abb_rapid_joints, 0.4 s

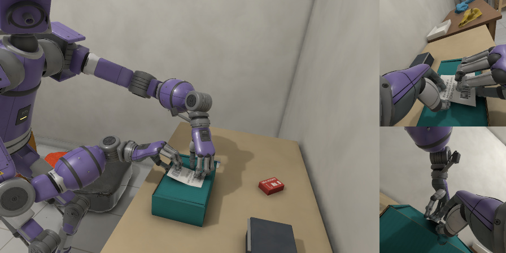R joints 54 14 -57 103 -58 -62 77, 583 8 103, 82 -1 -57, 57 -1 82, 19, tips 15 28 125, 21 62 126, 4 61 125, -12 62 121. L joints 99 18 -61 59 78 -66 -21, 644 25 93, -11 -2 -99, -57 82 4, 29, tips 15 -24 125, 21 -69 126, 4 -68 124, -12 -70 122. Torso joints 368. Base. Camera 742 -653 591, -17 88 -45, 97 22 8
T_ROB_R: MoveAbsJ [53.7,14.4,-57.4,102.8,-58.3,-61.6,77.2], vmax, fine, tool0;
T_ROB_R: g_MoveTo 18.6;
T_ROB_R: Set_thumb [14.8,28.0,124.7];
T_ROB_R: Set_index [20.7,61.9,125.7];
T_ROB_R: Set_middle [4.0,61.2,124.7];
T_ROB_R: Set_ring [-12.3,62.5,121.3];
T_ROB_L: MoveAbsJ [98.9,17.8,-61.0,59.1,78.5,-66.3,-21.5], vmax, fine, tool0;
T_ROB_L: g_MoveTo 28.9;
T_ROB_L: Set_thumb [15.0,-24.4,124.5];
T_ROB_L: Set_index [21.2,-68.9,125.7];
T_ROB_L: Set_middle [4.3,-67.7,124.2];
T_ROB_L: Set_ring [-12.1,-69.7,121.6];
Set_torso [368.1];
Set_base [0.0,0.0,0.0];

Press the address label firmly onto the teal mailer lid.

T_ROB_R: MoveAbsJ [54.8,13.6,-55.3,105.2,-47.9,-64.0,69.0], vmax, fine, tool0;
T_ROB_R: g_MoveTo 21.6;
T_ROB_R: Set_thumb [15.8,27.0,124.7];
T_ROB_R: Set_index [20.7,63.9,125.7];
T_ROB_R: Set_middle [4.0,64.2,125.7];
T_ROB_R: Set_ring [-12.3,64.5,121.3];
T_ROB_L: MoveAbsJ [98.8,17.6,-61.2,58.4,78.5,-66.5,-21.7], vmax, fine, tool0;
T_ROB_L: g_MoveTo 30.2;
T_ROB_L: Set_thumb [14.7,-24.3,124.5];
T_ROB_L: Set_index [21.2,-69.0,124.7];
T_ROB_L: Set_middle [3.8,-70.3,126.1];
T_ROB_L: Set_ring [-13.1,-69.6,121.6];
Set_base [0.1,0.0,0.0];
